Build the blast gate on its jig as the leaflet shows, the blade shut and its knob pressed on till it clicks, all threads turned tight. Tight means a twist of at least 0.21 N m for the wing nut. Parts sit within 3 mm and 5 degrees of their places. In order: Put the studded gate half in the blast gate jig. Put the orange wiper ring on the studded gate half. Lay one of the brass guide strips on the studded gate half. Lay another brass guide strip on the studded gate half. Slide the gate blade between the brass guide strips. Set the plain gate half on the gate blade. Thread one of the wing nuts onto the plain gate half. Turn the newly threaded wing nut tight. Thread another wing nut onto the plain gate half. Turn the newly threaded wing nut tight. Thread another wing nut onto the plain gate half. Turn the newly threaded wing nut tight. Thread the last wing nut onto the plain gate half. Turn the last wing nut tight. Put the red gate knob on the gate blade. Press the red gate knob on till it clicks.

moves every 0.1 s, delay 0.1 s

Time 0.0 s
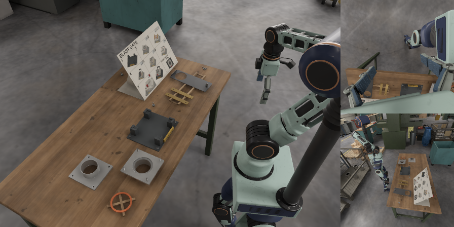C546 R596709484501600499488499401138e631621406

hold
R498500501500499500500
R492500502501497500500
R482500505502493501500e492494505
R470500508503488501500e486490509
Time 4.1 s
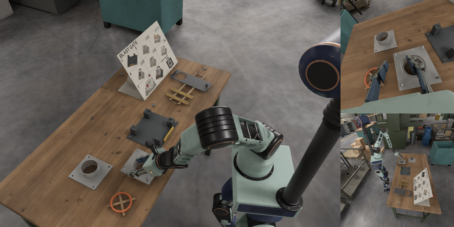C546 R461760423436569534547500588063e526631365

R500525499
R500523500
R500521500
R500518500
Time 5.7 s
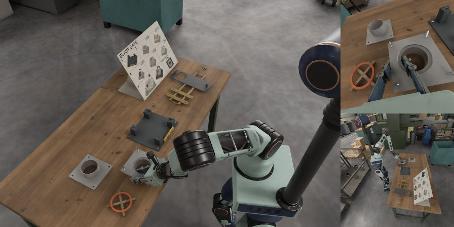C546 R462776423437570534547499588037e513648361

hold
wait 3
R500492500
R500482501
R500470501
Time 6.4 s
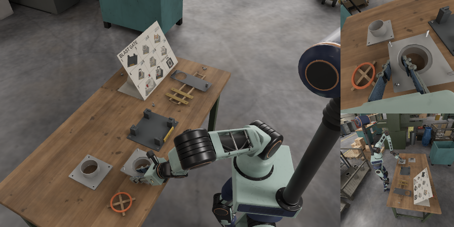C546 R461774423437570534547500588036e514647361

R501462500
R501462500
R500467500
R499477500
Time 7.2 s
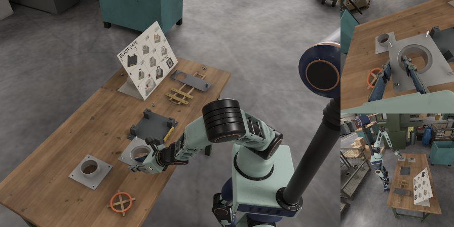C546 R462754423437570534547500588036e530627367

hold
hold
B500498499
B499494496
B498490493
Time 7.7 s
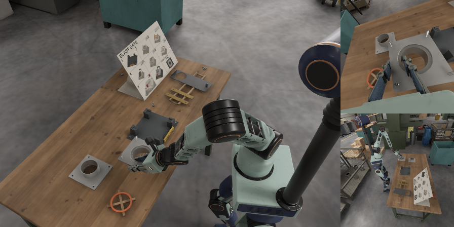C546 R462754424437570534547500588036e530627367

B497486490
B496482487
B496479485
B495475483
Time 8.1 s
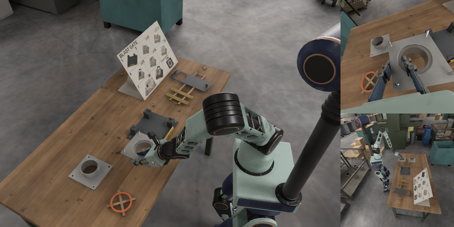C546 R464754433438570536550500587036e531627374

B495472481
B494469479
B493468477
B493466476
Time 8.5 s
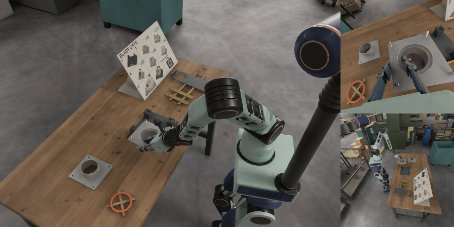C546 R470754451440570539555500584036e533627389

B493464475
B492463474
B492463474
B492462474
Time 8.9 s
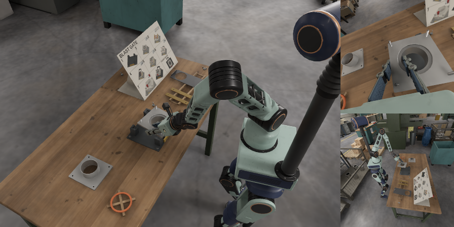C546 R477754472443570543560500580036e537627408

B493463474
B492463474
B493465475
B493467477
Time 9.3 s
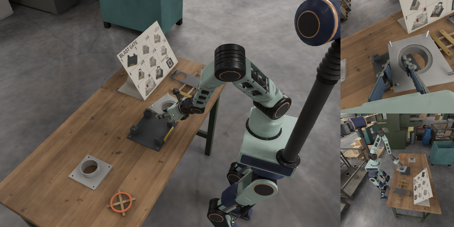C546 R490754499447570548567500574036e543627428

R500499500501500499500 B494469478
B494471480
R501499500 B495474482
B495477484
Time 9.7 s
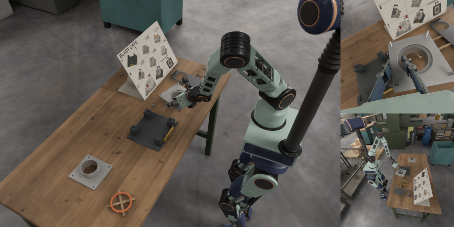C546 R500754517450570551571500570036e550627444

B496480486
B497484489
B498488491
B499492494
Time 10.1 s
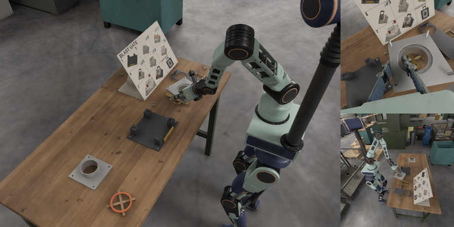C546 R510754531453570553575500566036e554627454

B499496497
hold
hold
hold
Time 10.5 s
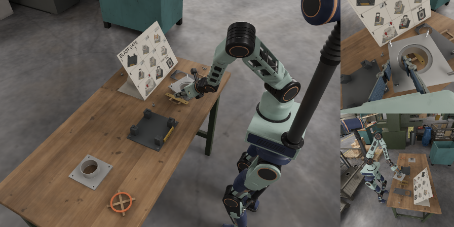C546 R512754534453570554576500566036e555627456

hold
R496499490501498500500
R490500479501497500500
R485500467501495499500
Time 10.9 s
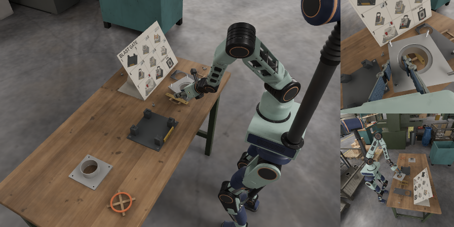C546 R511754532452570554575500566036e556627455

R481501458500493499500
R480501452500492500500
R481501451501491500500e513503475
R484501451501491500500e514502477
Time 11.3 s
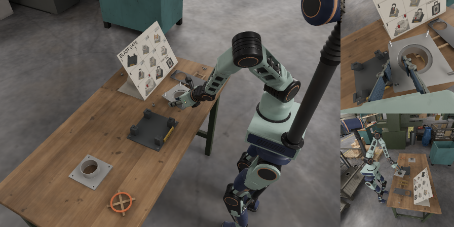C546 R503755515448570549568500573036e560629443

R487501450500491500500e517503474
R489501450500491500500e518504474
R491501449500491500500e519506473
R493501450500491500500e522509469
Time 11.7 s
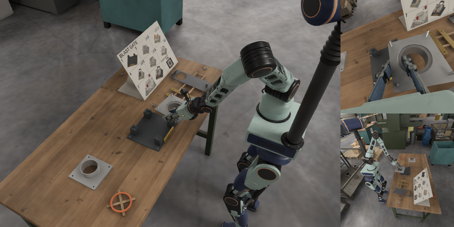C546 R496756494442570542558500581036e566630432

R495501454501492500500e522509472
R497503466501494500500e514509481
R499506480500496499500e506508489
R500504491
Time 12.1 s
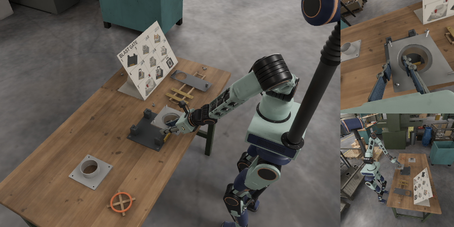C546 R494757475437569536549500587036e574634421

hold
hold
hold
R491500506501499500500
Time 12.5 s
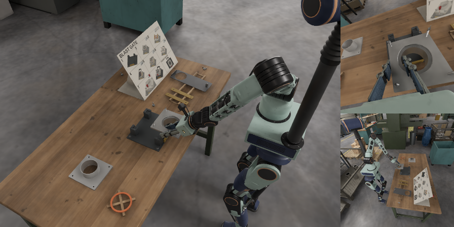C546 R493758472437570534547500588036e575634420

R480501512501499501500
R468502519
R462501523501500500500
R462502523501499500500
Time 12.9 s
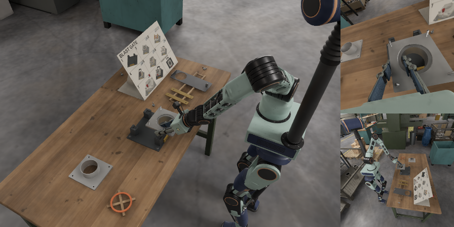C546 R485759477436569533546500589036e567636424

R467504520501499501500
R478511513
R490517506
R498518501e487516499
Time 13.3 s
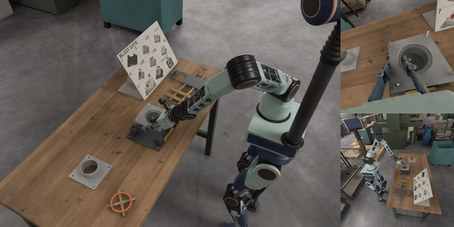C546 R471763486436569533546500589036e555641431

R500517500
R500514499
R501511500
R501508500
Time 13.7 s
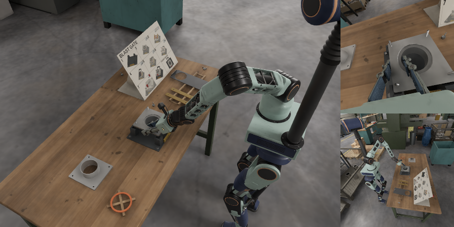C546 R470770486435569533546500589036e550647431

R501506500
R501505500
hold
hold
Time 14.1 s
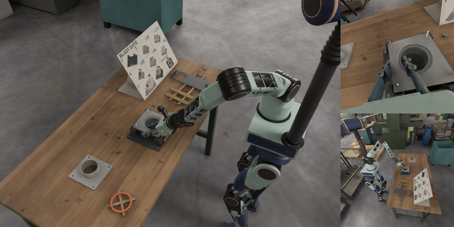C546 R470773486436569534546499589036e549650429

R501504502499500501521
hold
hold
hold
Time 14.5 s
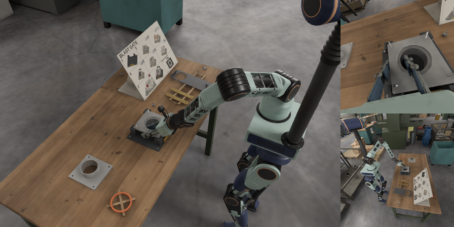C546 R470774486436568534546499589050e549651429

R501498500
R500491500
R500482500
R501473500
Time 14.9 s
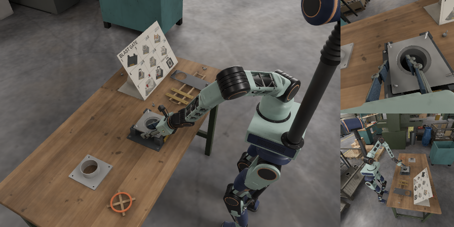C546 R470772486435568534546500589058e549649430

R500468500
R500472500
R500480501
R500490500
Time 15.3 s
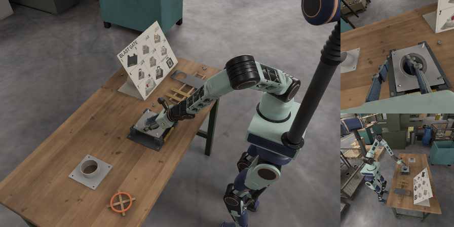C546 R470761486435568533546500589058e556639431

R500497500500500500500
hold
hold
R497501489500496500504
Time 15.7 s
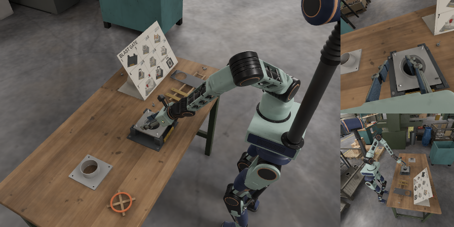C546 R471757486435569533546500589058e557637432

R493501475500492500511
R490501462500488501500e502498501
R488502452500484501510
R486502448500483502500
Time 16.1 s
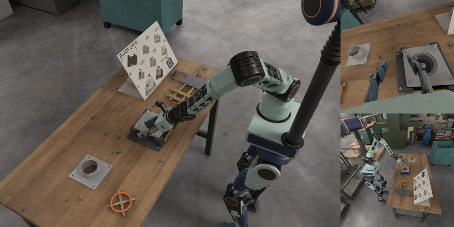C546 R467758473431568524533500595070e558637432

R486502446500482502507
R487503445500482501500e499504498
R486503446499482501508e497505498
R487503446499482501500e494505501
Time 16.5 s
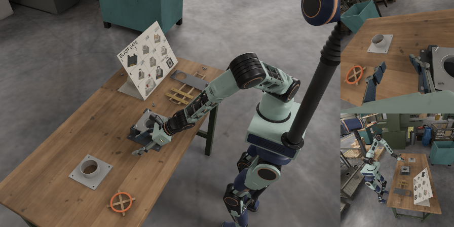C546 R461759450426567505507500600083e558638430

R487503445500482501508e492504504
R487502447500482501500e490505506
R487502447499481501508
R487503446499482501500
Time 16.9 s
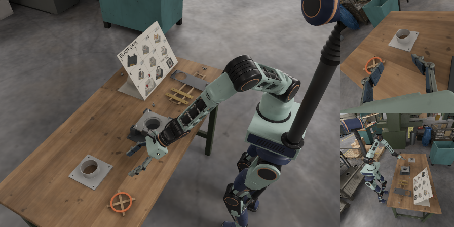C546 R455761426426566484479500598097e555641431

R486503447500482502507
R487502450500483502500
R489502456499485501500
R492501469499489500500
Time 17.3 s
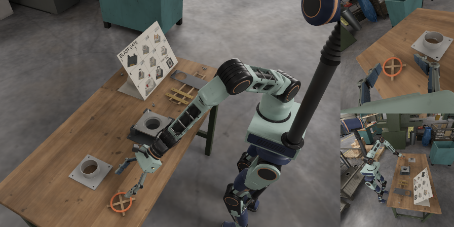C546 R449762403432565466455500589108e550646433

R495500481499493500500
R498499492
R500500498500499500503
R500501500500499500500
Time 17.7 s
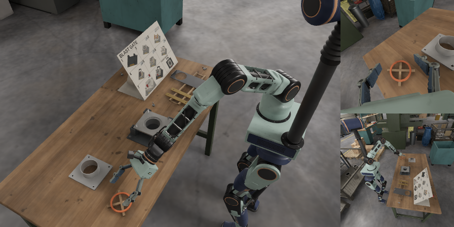C546 R447763396435564459447500585108e546648436

hold
hold
hold
R500512499
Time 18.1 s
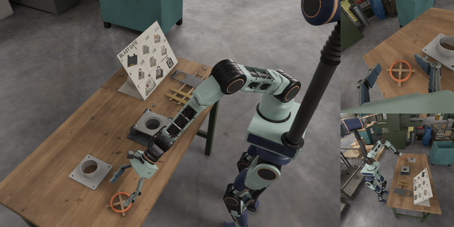C546 R447763396435564459447500585111e546648436

R500524498e494517493
R500528498e493521492
R500525499e495519491
R501520499e496516492
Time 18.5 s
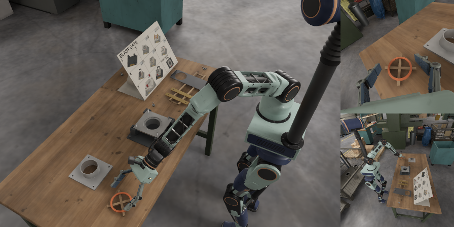C546 R447771395435564459447501585111e543654434

R500515499e497512495
R500508500e499506498
Re500502499
hold
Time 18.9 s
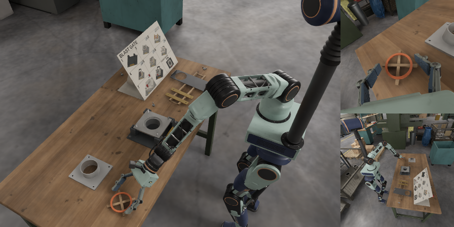C546 R447778395435564459447500585111e542660432

R500500500500500500474
hold
hold
hold
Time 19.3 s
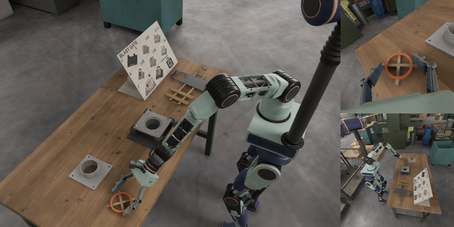C546 R447778395435564459447500585095e542660431

hold
hold
R500500500500500500495
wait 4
R502490506500502500500
R504482514500505500500
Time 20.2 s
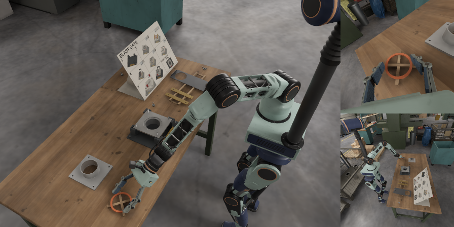C546 R447778395435564459447500585089e542660431

R509481529500508500500
R512487542500512500500
R513489548500514500500
R513489548501515500500e514482498
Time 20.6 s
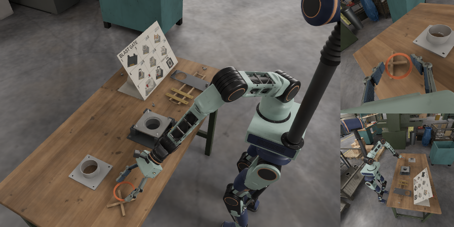C546 R451771407431564467457501590089e547651431

R513489550501516500500e513483499
R513489549500515500500e512486499
R514490549500515499500e511487499
R514489550500515499500
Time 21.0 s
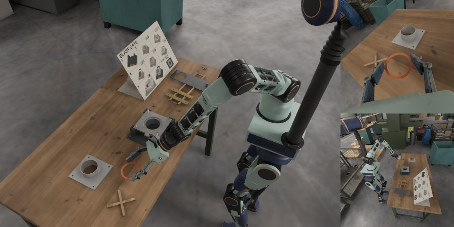C546 R457765429425564483479500598089e553644431

R513489549500515500500
R513490549500515500500
R513490549501515500500
R514489549501515500500
